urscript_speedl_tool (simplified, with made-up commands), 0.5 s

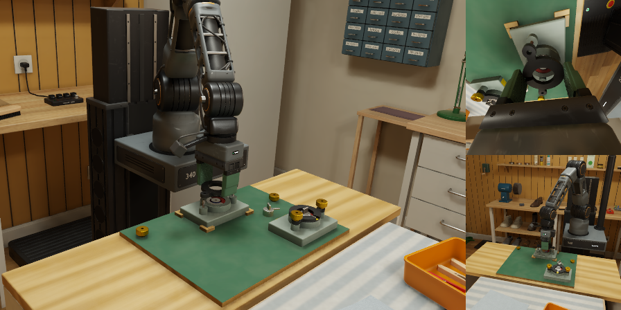R -9 398 931, -1 100 0, -72 0 70, 66. Base. Camera 482, 2 33 94, 100 -6 0

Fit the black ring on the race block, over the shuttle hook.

speedl(in_tool([0.000, 0.002, 0.038, 0.00, 0.00, 0.00]), a=5)
rq_move(84)
set_base([0.000, 0.000, 0.000])
